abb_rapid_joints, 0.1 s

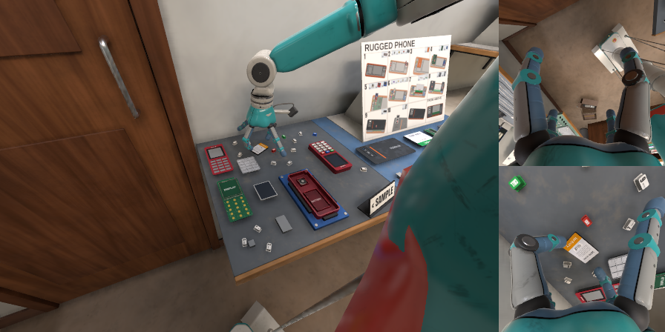R joints 45 61 -72 82 76 -61 -57, 441 -410 827, 0 0 -100, 2 100 0, 60, tips 0 -37 117, 94 0 110, 0 37 118, -95 0 110. L joints 85 54 -58 99 -81 104 -25, 452 200 1199, 0 0 -100, 0 -100 0, 126, tips 0 73 123, 73 0 123, 0 -73 123, -73 0 123. Torso joints 563. Base. Head -45 43. Camera 135 -59 1163, 52 -52 -68, -71 -71 0
T_ROB_R: MoveAbsJ [45.0,61.2,-72.1,82.0,75.9,-61.2,-57.3], vmax, fine, tool0;
T_ROB_R: g_MoveTo 60.3;
T_ROB_R: Set_thumb [0.0,-36.7,117.4];
T_ROB_R: Set_index [94.5,0.0,110.1];
T_ROB_R: Set_middle [0.0,37.0,117.6];
T_ROB_R: Set_ring [-94.9,0.0,109.8];
T_ROB_L: MoveAbsJ [85.0,54.0,-58.0,99.3,-81.1,103.8,-25.4], vmax, fine, tool0;
T_ROB_L: g_MoveTo 126.1;
T_ROB_L: Set_thumb [0.0,72.7,123.1];
T_ROB_L: Set_index [72.8,0.0,123.1];
T_ROB_L: Set_middle [0.0,-72.8,123.1];
T_ROB_L: Set_ring [-72.8,0.0,123.1];
Set_torso [563.4];
Set_base [0.0,0.0,0.0];
Set_head [-44.9,43.0];

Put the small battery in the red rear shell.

T_ROB_R: MoveAbsJ [44.7,60.5,-72.2,80.9,75.8,-60.8,-58.8], vmax, fine, tool0;
T_ROB_R: g_MoveTo 56.2;
T_ROB_R: Set_thumb [0.0,-33.7,113.4];
T_ROB_R: Set_index [97.2,0.0,107.4];
T_ROB_R: Set_middle [0.0,33.0,113.6];
T_ROB_R: Set_ring [-96.8,0.0,108.0];
Set_base [0.1,0.0,0.0];
